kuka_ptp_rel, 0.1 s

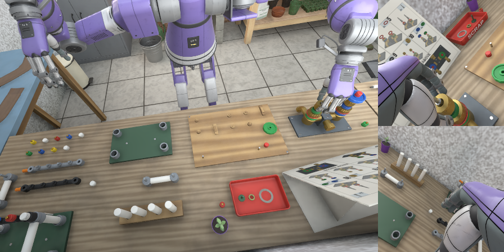R joints 3 70 78 124 91 -110 15, 295 -437 317, 0 0 -100, 100 0 0, 96, tips 15 -12 123, 21 106 124, 4 106 125, -13 107 122. L joints 133 91 -112 111 89 -50 -3, 453 388 127, -1 1 -100, -93 36 1, 35, tips 15 -22 124, 23 -72 125, 6 -72 125, -10 -40 66. Torso joints 441. Base. Camera 791 -78 663, -53 -1 -85, 14 99 -9

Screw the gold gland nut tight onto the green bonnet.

L: PTP_REL {A1 -0.86, A2 -0.51, A3 0.60, A4 3.06, A5 -8.65, A6 -3.50, A7 15.69}
L: GRIP(35.2)
